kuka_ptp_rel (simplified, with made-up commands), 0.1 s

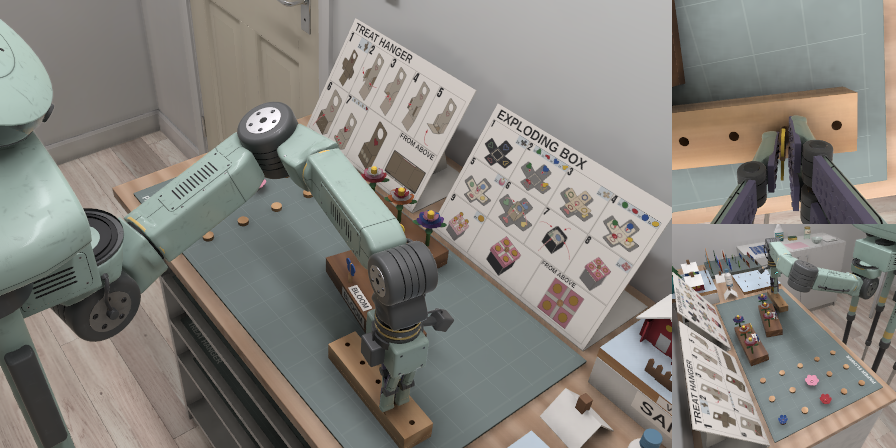R joints -11 109 83 109 70 90 -91, 534 -333 64, 0 0 -100, -17 -99 0, 7. Torso joints 614. Base. Camera 78 -826 955, 44 62 -65, 82 -57 1

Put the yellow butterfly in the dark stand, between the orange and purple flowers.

PTP_REL {A1 0.01, A2 0.68, A3 -0.97, A4 -0.75, A5 -0.96, A6 0.90, A7 0.83}
GRIP(4.8)
